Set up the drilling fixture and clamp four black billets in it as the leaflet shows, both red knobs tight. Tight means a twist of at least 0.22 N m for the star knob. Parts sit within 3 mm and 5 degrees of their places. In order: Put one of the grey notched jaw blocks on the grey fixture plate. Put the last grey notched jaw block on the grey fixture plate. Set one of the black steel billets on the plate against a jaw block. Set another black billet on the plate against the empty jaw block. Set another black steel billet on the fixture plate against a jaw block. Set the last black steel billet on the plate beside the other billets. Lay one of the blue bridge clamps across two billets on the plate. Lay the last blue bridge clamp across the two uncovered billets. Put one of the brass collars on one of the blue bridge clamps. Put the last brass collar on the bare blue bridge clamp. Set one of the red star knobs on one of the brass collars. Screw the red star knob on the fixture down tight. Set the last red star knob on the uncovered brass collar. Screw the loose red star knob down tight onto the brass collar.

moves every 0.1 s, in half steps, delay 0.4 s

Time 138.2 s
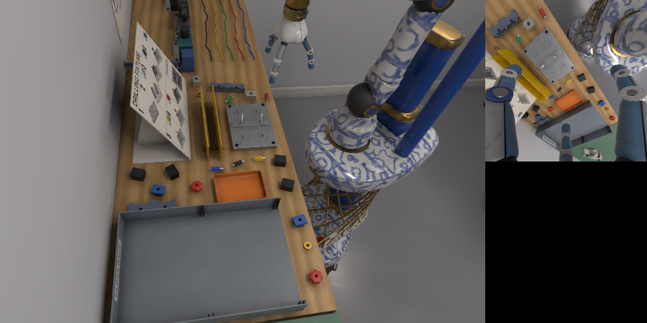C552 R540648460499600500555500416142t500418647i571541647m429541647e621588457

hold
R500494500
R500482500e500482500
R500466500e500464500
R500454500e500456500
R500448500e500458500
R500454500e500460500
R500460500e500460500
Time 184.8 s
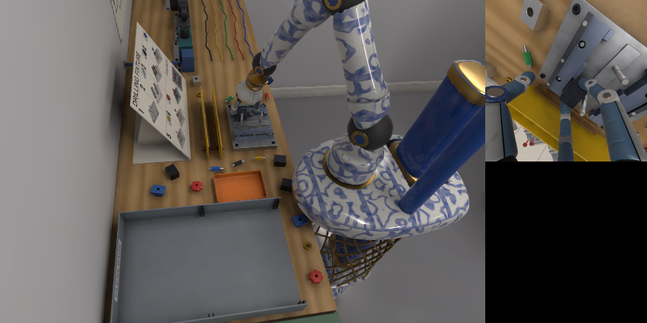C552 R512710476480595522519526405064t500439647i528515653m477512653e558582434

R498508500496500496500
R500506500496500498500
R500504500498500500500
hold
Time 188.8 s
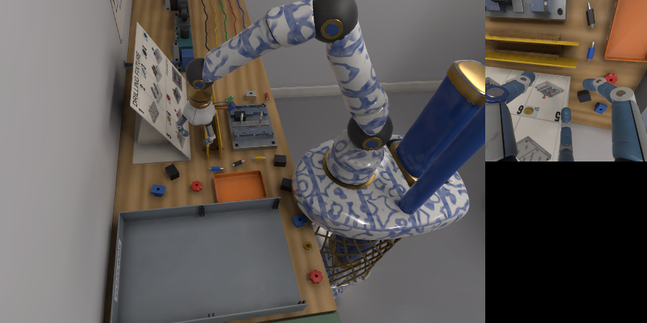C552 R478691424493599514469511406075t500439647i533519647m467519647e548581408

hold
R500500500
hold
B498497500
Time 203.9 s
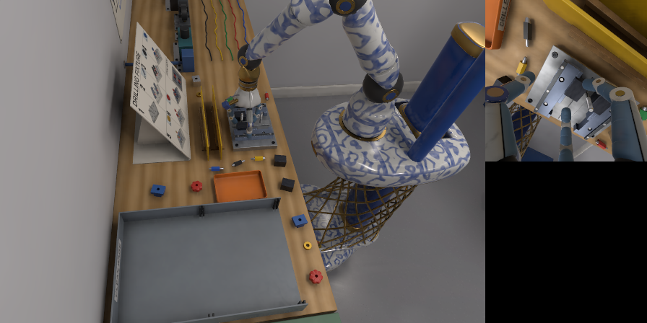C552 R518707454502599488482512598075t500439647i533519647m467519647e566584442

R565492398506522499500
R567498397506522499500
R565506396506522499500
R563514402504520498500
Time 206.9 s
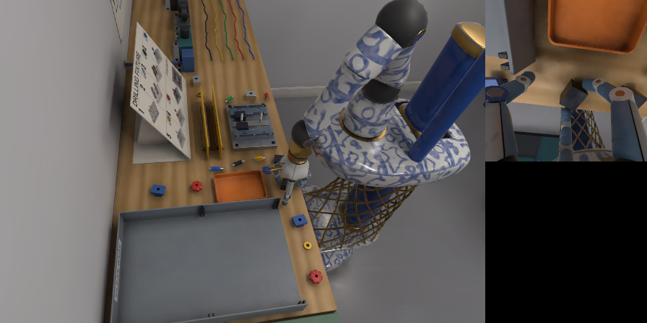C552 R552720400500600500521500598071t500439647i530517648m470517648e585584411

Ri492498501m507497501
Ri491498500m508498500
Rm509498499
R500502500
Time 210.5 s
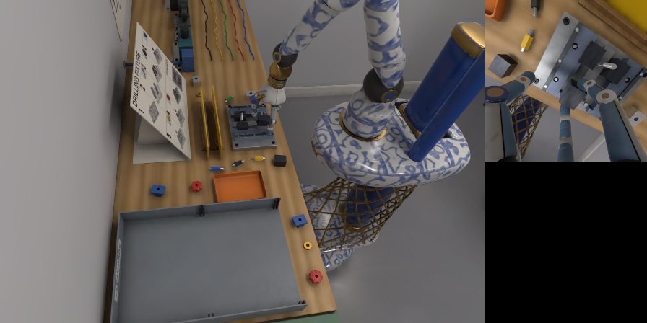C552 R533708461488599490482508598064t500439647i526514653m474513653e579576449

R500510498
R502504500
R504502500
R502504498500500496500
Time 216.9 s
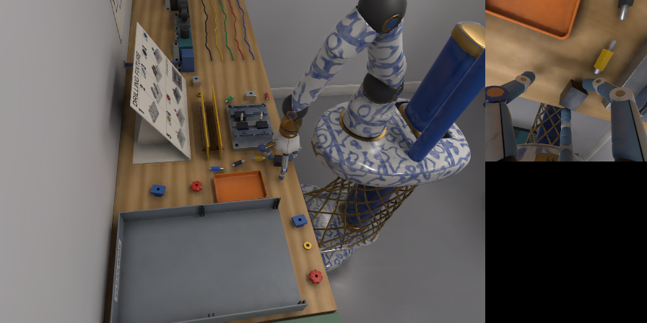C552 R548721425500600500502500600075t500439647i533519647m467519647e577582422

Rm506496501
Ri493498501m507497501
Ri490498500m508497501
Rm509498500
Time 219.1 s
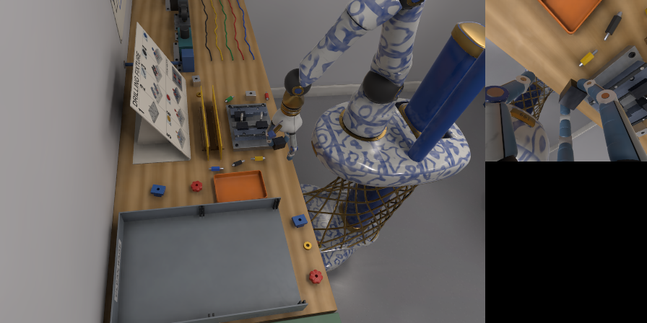C552 R545703435497600500447498585064t500439647i526514653m474513653e592572435

R486484541506428501500
R486488541506428503500
R488494541508426503500
R488498541508426501500
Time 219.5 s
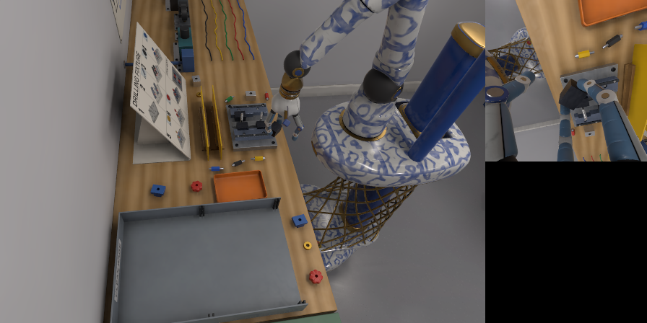C552 R542696444495600501410495544064t500439647i526514653m474513653e596570443

R488498541508428501500
R487498543508428501500
R487498543508428501500
R488500541508426501500
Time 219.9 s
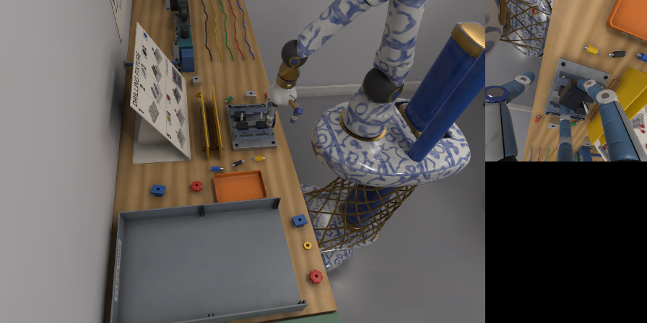C552 R539695453493600502401493489064t500439647i526514653m474513653e596570445

R488500541508426501500
R488498541510428501500
R488498541510428501500
R490498541510428501500
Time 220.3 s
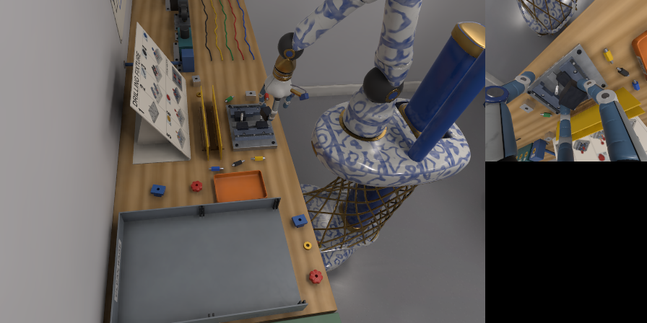C552 R536695462491600503421495438064t500439647i526514653m474513653e593570448

R490502539510432501500
R490508537510436501500
R491518531508446501500
R493526523506458501500
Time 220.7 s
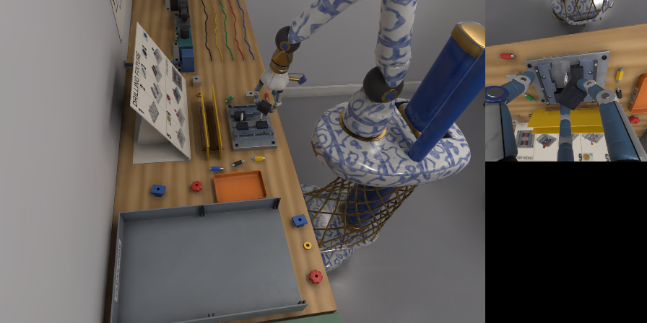C552 R533695471488599504466500406064t500439647i526514653m474513653e591571451

R496530516506470501500
R497532512504480500500
R497532506502490500500
R500528502
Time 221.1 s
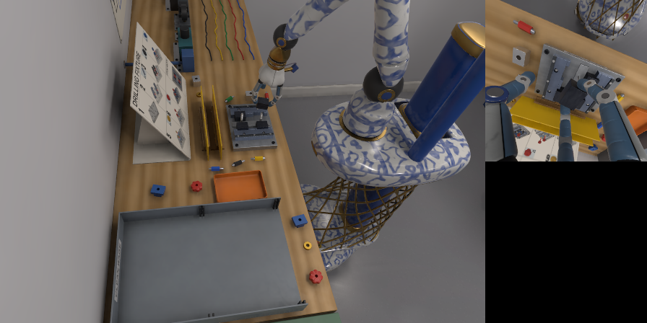C552 R531698477486599505503505400064t500439647i526514653m474513653e588572454

R502518500
R502510500
hold
hold
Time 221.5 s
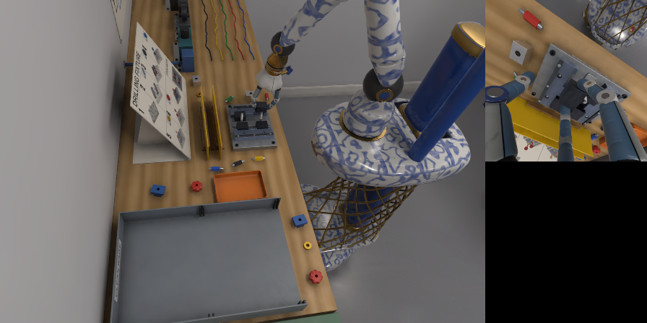C552 R530706480485599505516508402064t500439647i526514653m474513653e580576457

hold
R498506498500498500500
R496512496502496502500
R496512496
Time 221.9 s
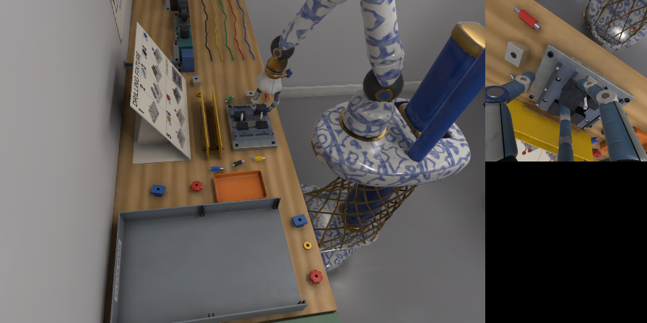C552 R530708480485599506516508402064t500439647i526514653m474513653e578576458

R500510498
R504506500
R504502502
R500502502500500496500
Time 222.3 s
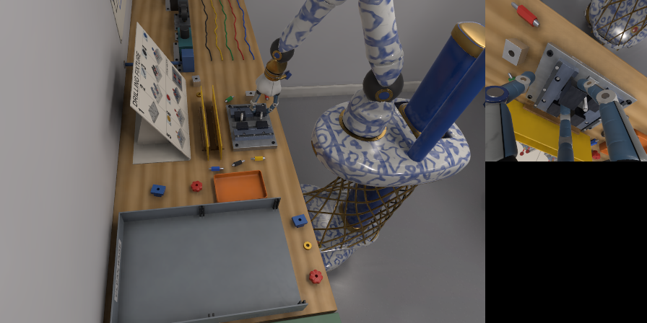C552 R530710479484599506518509402064t500439647i526514653m474513653e576577458

R496506502501500492500
R494508501501500486500
R492508503502500482500e463520470
R494510501502500484500e468518479
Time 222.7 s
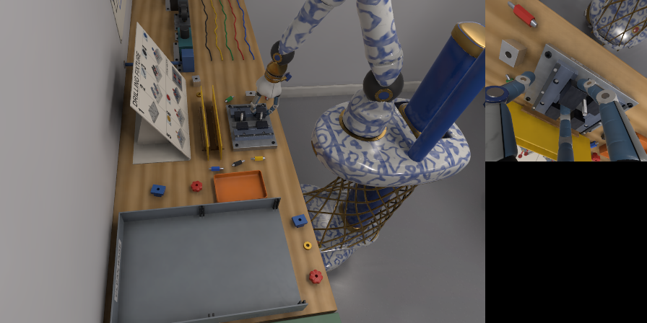C552 R530711479485599506518509402064t500439647i526514653m474513653e575578459

R496510500499500490500e478514496
R500508502496500496500
R500506500496500500500
hold
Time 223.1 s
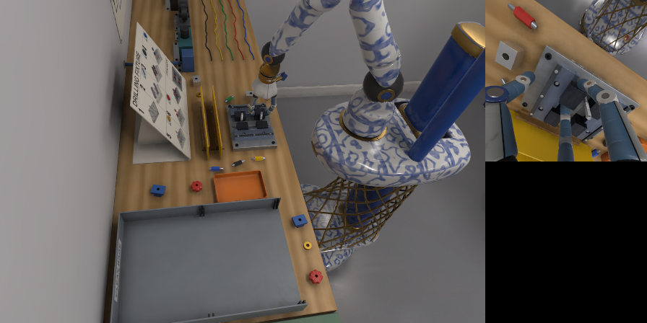C552 R529714479497600507519508402064t500439647i526514653m474513653e568582454

R500500500
hold
hold
Ri505503499m495503499
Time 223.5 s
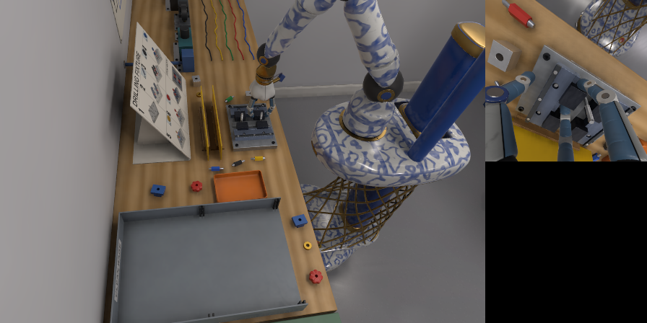C552 R529715480498600505519505402064t500439647i526514653m475513653e567583456

Ri506504499m494504499
Ri506504499m495505499
Ri506504498m495505498
Ri505504498m494504498
Ri504503498m495503498
Ri501501498m498501498
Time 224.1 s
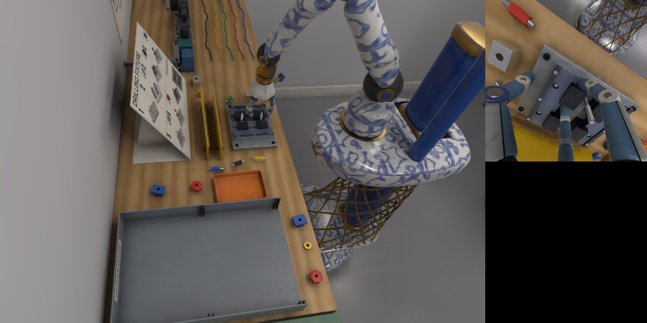C552 R529715480498600505519505402070t500439647i530517652m471515652e567583456

Ri500500498m500500498
R500502500i498499498m501500498
Ri498499498m502499498
R500500500i498499498
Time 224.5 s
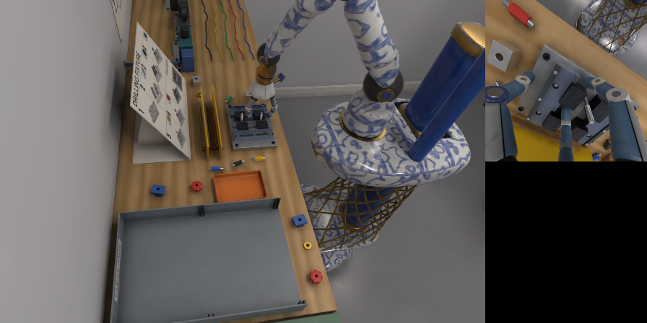C552 R529715480498600505519505402079t500439647i535520650m465520650e567583456

hold
Rt500507500i496498499m504498499
R500494500t500513500i495497500m505498500
R500490500t500515500m504498500
R502482498t500512500
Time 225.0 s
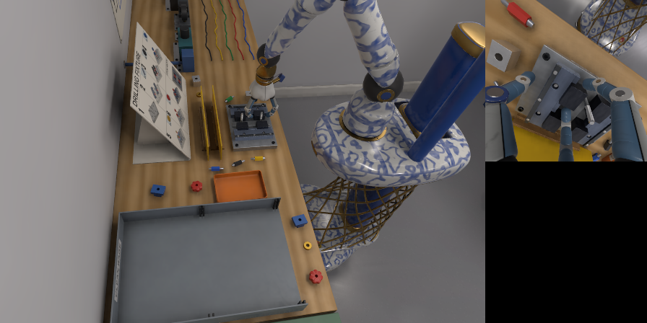C552 R529716480498600505519505402075t500439647i532519647m468518647e566583456

R503474494500502500500t500512500
R506464485498506500500t500512500
R509460471498512500500t500502499i497499499m503498499
R513460453500518500500t500508498i488493496m512493496
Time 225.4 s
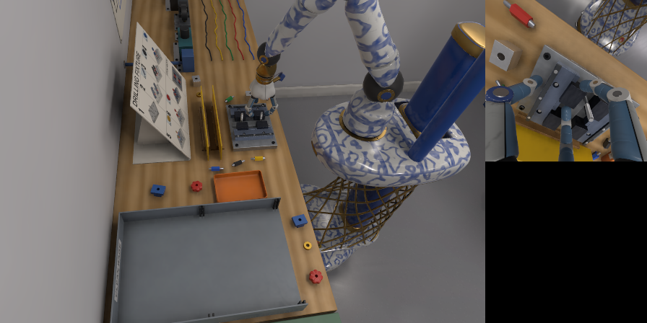C552 R529713479498600505519505402058t500454647i528516647m472516647e568582455

R519466436500524500500t500505500i501500500m499500500
R525474418498530500500t500506499i496498499m504498499
R528482404498536500500t500501501i506504502m494503502
R531490393498540500500
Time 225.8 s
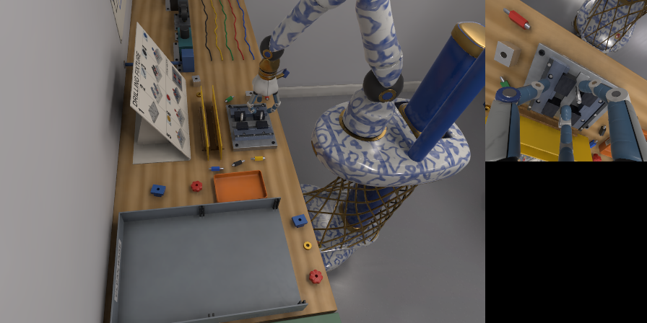C552 R531706475498600505512505401049t500462646i526515646m474515646e574578453

R534496387498542500500
R534500385496544500500
R534500385496544500500i501500500m499501500
R534500385498544500500i501500500
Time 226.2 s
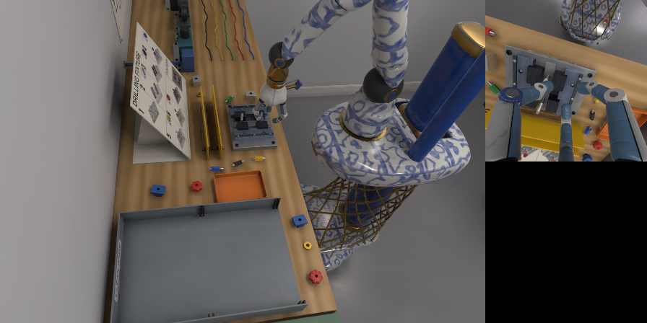C552 R537701456499600504487504401043t500468646i524514646m476514646e584574445

R534500385498542502500
R534500385496542502500e521504458
R534500387496544500500
R534500385496544500500
